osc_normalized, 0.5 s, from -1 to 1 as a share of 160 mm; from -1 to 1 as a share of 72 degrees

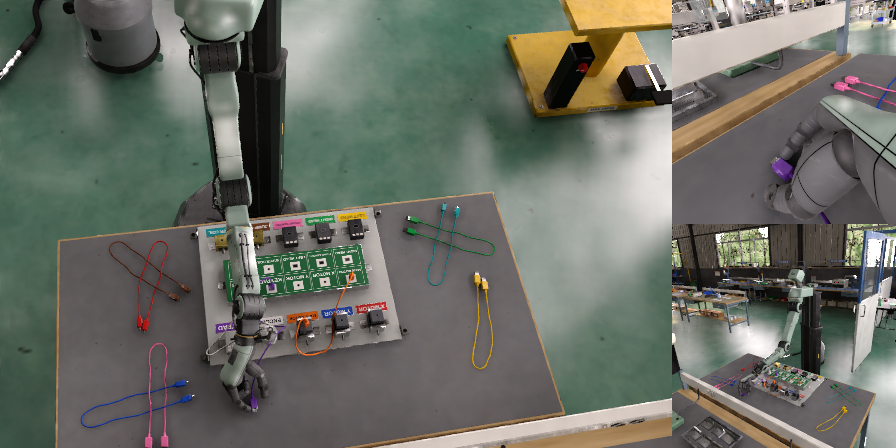R 796 295 818, 41 56 -72, 81 -59 0, 22, tips 20 27 148, 20 85 150, 8 52 89, -14 48 80. Base. Camera 1273 474 2754, -48 -4 -87, -22 97 8

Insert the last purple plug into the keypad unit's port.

[0.004, -0.003, 0.005, 0.002, 0.000, -0.011, 0.56, 0.004, -0.008, 0.004, 0.000, 0.000, 0.000, 0.000, 0.006, 0.006, 0.000, 0.000, 0.000, 0.000, 0.000, 0.000]
